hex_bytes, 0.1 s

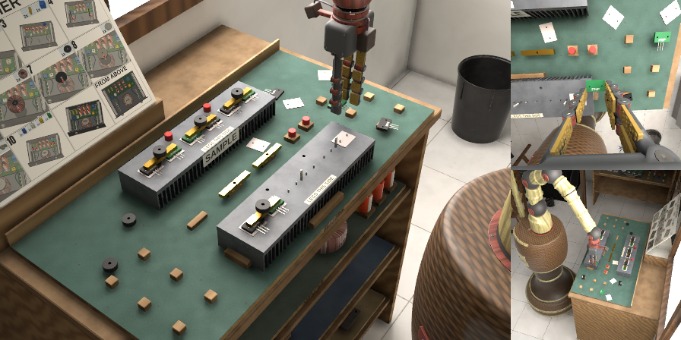R 157 771 1064, 0 100 1, 61 -1 79, 35. Base. Camera 890, -1 67 74, 100 2 0

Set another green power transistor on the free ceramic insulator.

76976F811800800800FE3800800800
